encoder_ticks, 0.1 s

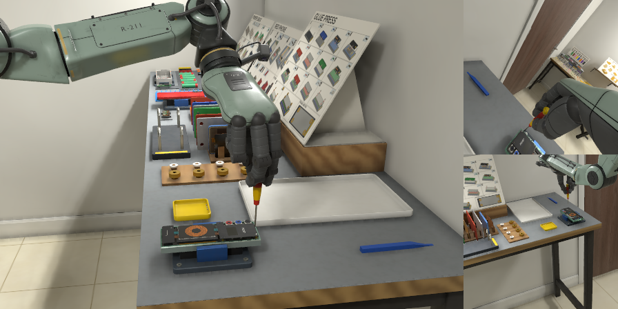R joints 9 25 75 -43 -96 82, 624 -237 145, 0 -10 -99, -14 -99 10, 1, tips 22 45 148, 32 67 151, 8 63 149, -14 51 69. Torso joints 824. Base. Camera 245 -787 425, 49 80 -35, 85 -52 0
2155,2334,2902,1558,957,2986,1,22,45,148,32,67,151,8,63,149,-14,51,69,824,0,0,2048

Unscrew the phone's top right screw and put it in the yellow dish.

2155,2420,2764,1565,869,3145,0,23,51,146,30,60,148,8,63,149,-14,51,70,824,0,0,2048
